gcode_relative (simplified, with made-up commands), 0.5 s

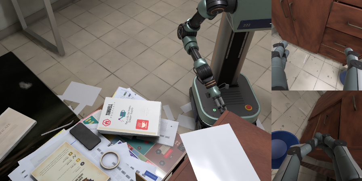R 418 -202 597, 75 36 -56, 65 -24 72, 0, tips 0 -2 146, 12 3 147, -12 5 148. L 627 253 716, 77 -40 -50, -42 -91 8, 126, tips 0 75 145, 12 -74 147, -12 -74 147. Camera 1252 -683 1760, -66 2 -75, 6 100 -3

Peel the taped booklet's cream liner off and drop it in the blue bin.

T1 G91 G1 X-12.5 Y0.3 Z-99.6 A-1.4 B2.8 C0.0 S0.4
